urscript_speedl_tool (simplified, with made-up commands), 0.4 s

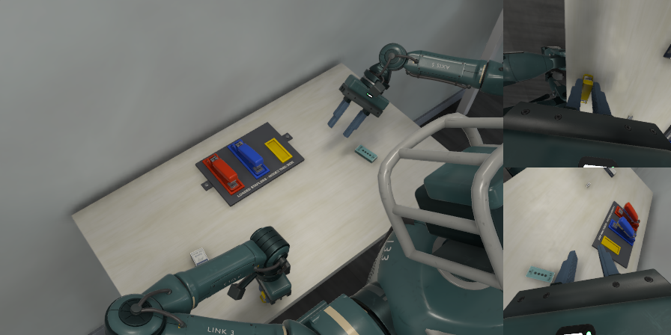R 209 1012 845, -56 70 -45, -82 -52 22, 39. L 22 1093 448, 0 100 -1, -48 1 88, 18. Base. Camera 1124, -1 81 58, 100 1 0

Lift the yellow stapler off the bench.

right: speedl(in_tool([0.005, 0.050, 0.024, -0.42, 0.50, 0.70]), a=5)
right: rq_move(165)
left: speedl(in_tool([-0.001, 0.000, -0.001, 0.00, 0.00, 0.00]), a=5)
left: rq_move(219)
set_base([0.000, 0.000, 0.000])
